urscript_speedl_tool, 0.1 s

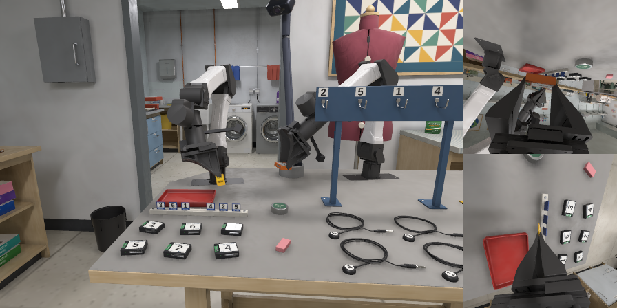R -41 243 795, 21 90 -37, 16 -41 -90, 1. L 178 252 918, -75 62 -21, 28 1 -96, 49. Camera 1152, 0 23 97, 100 1 0

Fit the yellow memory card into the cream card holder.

speedl(in_tool([-0.108, 0.033, 0.038, 0.23, -0.46, 0.48]), a=5) # right
rq_move(255) # right
speedl(in_tool([-0.003, 0.000, 0.012, -0.08, 0.05, 0.00]), a=5) # left
rq_move(122) # left
